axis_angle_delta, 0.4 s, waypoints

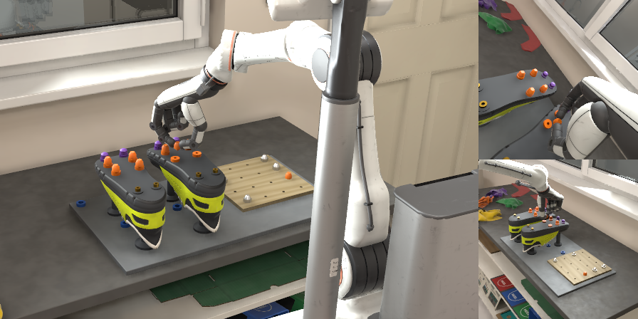R 653 105 183, 0 0 -100, 82 57 0, 2, tips 24 49 154, 26 81 157, 9 64 89, -15 61 79, -31 59 72. Base. Camera -916 758 981, 80 -42 -44, -45 -89 4

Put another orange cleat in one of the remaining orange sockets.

position: -0.6 0.8 -1.4; rotation: 1.00 -0.03 -0.03 0.8; gripper: 0.0; thumb: 0.0 0.6 -0.2; index: 0.1 -0.6 -0.3; middle: 0.0 0.0 0.0; ring: 0.0 0.0 0.0; little: 0.1 0.0 0.0
